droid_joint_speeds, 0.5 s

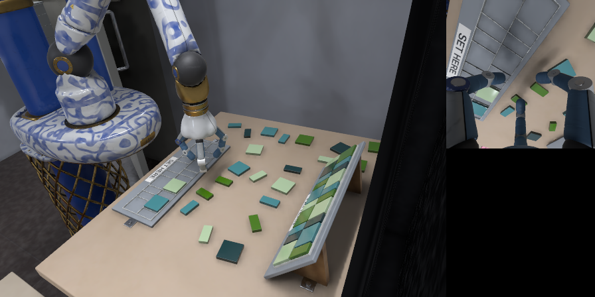R joints -33 35 -31 124 35 32 -30, 422 38 48, -3 0 -100, 100 8 -3, 56, tips 0 -36 138, 31 18 138, -31 18 138. Torso joints 595. Base. Camera 865 -470 523, -50 67 -55, 84 53 -12

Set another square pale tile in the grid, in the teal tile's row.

[-0.37, 0.28, 0.03, -0.52, -0.01, 0.20, 0.36, 0.60, 0.000, 0.000, 0.000, 0.000, 0.000, 0.000, 0.000, 0.000, 0.000, 0.001, 0.000, 0.000, 0.000]
